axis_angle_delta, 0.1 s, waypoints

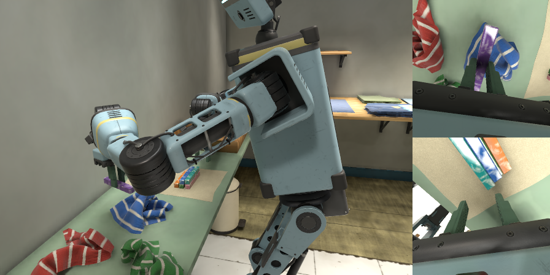R 306 -76 83, 1 1 -100, 91 -40 0, 50. L 473 279 131, 0 0 -100, -34 -94 0, 18. Base. Camera -40 988 548, 28 -90 -32, -96 -28 -3

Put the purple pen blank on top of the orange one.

right position: -0.9 -1.8 0.1; rotation: 0.00 0.00 -1.00 7.5
left position: -1.2 -2.9 0.0; rotation: 0.00 0.06 -1.00 9.0; gripper: 0.0
base: 0.0 0.0 0.0
